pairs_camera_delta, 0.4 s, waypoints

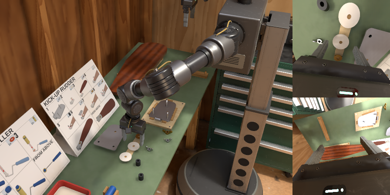R 220 -400 1706, 0 81 59, -38 55 -75, 110. L -61 200 1541, 0 81 59, -92 -24 32, 76. Base. Camera 1124, 0 -81 -59

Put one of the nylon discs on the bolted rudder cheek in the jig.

R: position x=+1 y=+0 z=+0 | L: position x=+2 y=+23 z=+15 rotation rx=+0.0 ry=+0.2 rz=+0.3 | base forward=+0 left=+0 turn_left=+0.0
